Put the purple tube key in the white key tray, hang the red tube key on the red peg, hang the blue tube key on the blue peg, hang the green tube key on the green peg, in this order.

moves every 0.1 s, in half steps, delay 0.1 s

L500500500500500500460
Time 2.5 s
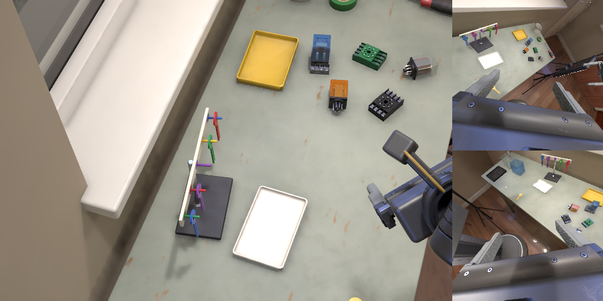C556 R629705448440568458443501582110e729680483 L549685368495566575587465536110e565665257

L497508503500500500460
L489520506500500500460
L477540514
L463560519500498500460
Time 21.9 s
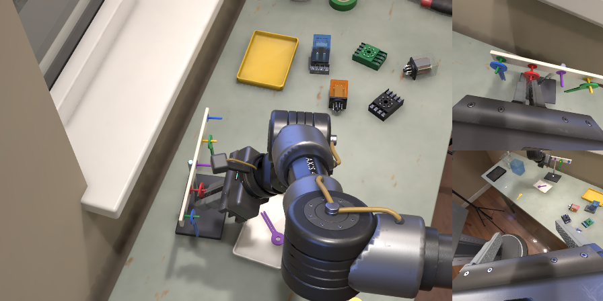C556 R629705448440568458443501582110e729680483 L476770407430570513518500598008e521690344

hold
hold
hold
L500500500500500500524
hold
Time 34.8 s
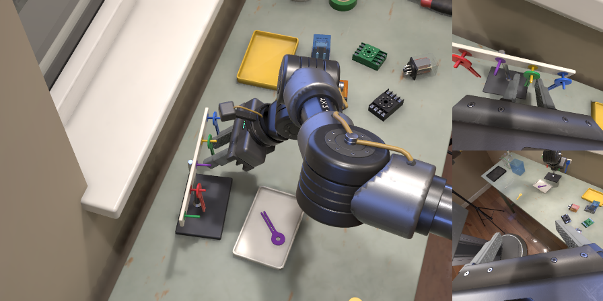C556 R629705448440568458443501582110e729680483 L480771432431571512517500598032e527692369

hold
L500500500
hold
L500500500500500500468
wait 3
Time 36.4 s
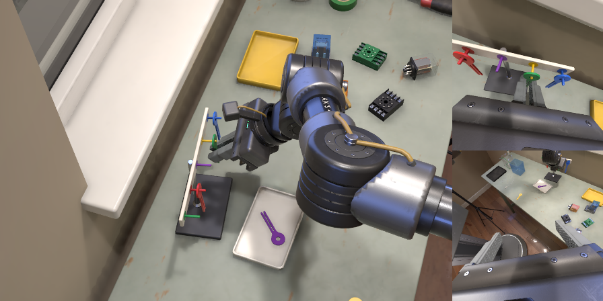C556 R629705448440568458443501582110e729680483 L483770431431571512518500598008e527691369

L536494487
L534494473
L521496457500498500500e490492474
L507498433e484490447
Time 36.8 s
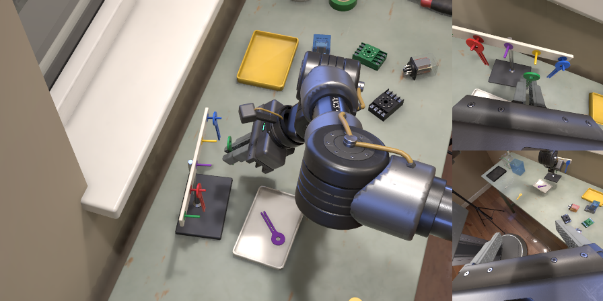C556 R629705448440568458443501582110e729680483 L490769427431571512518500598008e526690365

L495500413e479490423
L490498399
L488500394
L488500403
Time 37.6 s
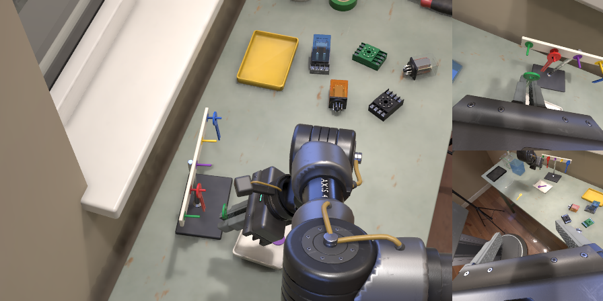C556 R629705448440568458443501582110e729680483 L486769394431571512517500599008e520690332

L475504498
L479502504
L483502504
L487500501
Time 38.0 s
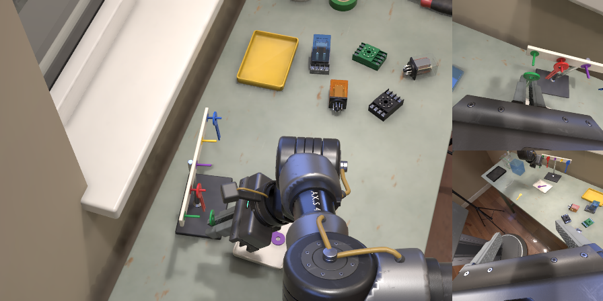C556 R629705448440568458443501582110e729680483 L480770394431571512517500599008e520691331

L491502500
L493502501
hold
hold
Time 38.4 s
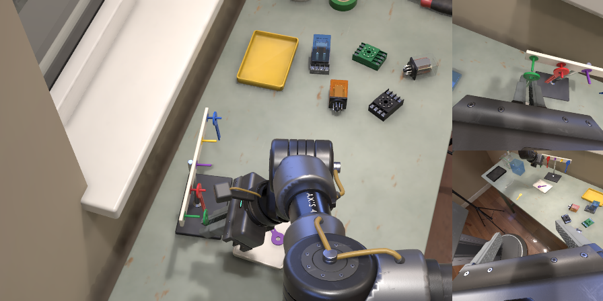C556 R629705448440568458443501582110e729680483 L478770394431571512517500599008e520691331

L500498500
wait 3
L498500499
L496500500
L491500500
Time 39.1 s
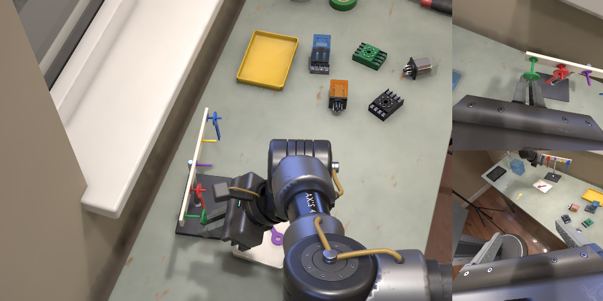C556 R629705448440568458443501582110e729680483 L478770394431571512517500599008e520691331

L488500503
L484500502
L484502502
L487504501
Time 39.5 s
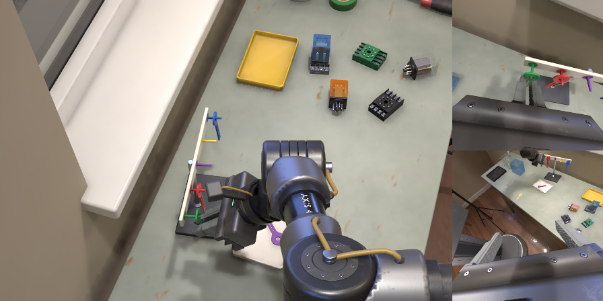C556 R629705448440568458443501582110e729680483 L475770394431571512517500599008e520691331

L490504502
hold
hold
hold
L500498500500500500524
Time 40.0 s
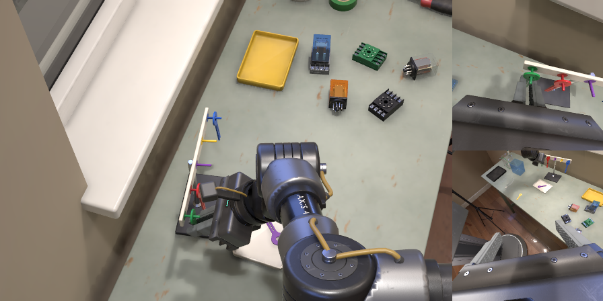C556 R629705448440568458443501582110e729680483 L474771395431571512517500599008e520691331

hold
L500500500
hold
hold
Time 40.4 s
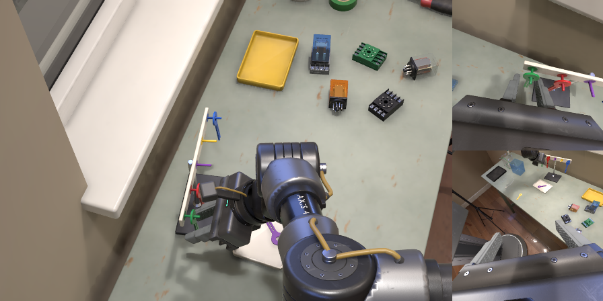C556 R629705448440568458443501582110e729680483 L474771395431571512517500599032e520691331

hold
L507500499
L519500497
L536498494
L554498491501500503500
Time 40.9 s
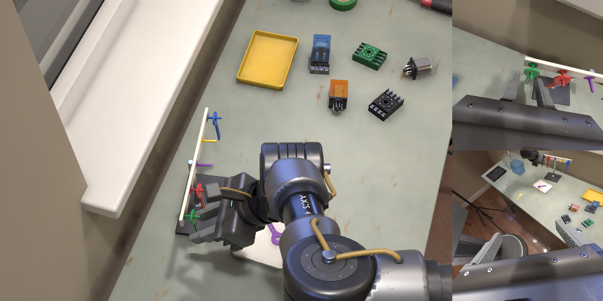C556 R629705448440568458443501582110e729680483 L477771394431571512517500599032e520691331

L563498491502500505500e500494511
L563498491500500509500
L553498493500500509500
L537500495499500506500
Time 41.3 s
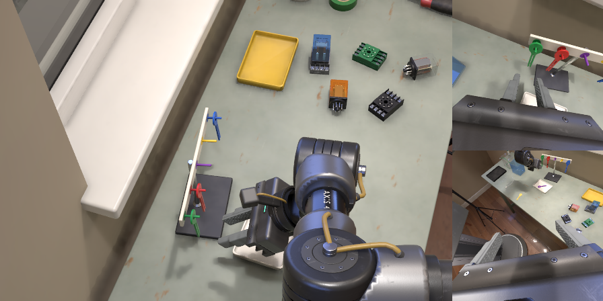C556 R629705448440568458443501582110e729680483 L490770392427567513517500598032e520691334

L521500496500500504500
L510500498
hold
hold
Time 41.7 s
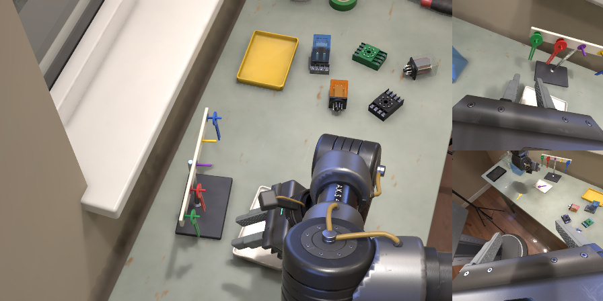C556 R629705448440568458443501582110e729680483 L493770391426566513517500598032e520691336

hold
hold
hold
hold
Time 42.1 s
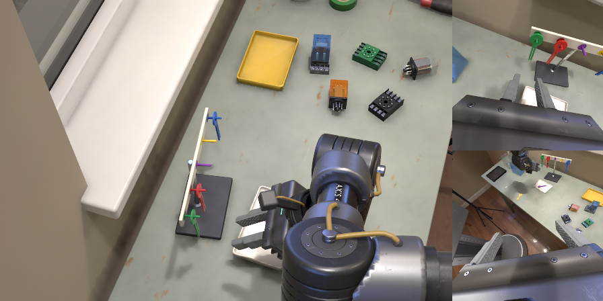C556 R629705448440568458443501582110e729680483 L492770391426566513517500598032e520691336

hold
hold
hold
hold
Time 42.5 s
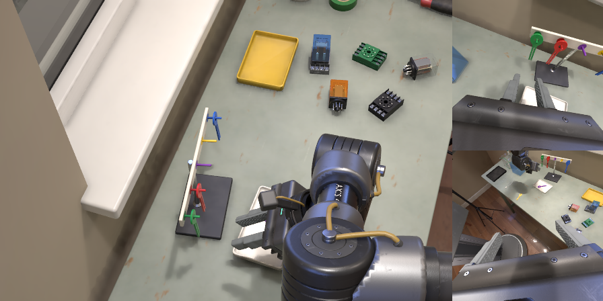C556 R629705448440568458443501582110e729680483 L492770391426566513517500598032e520691336

done
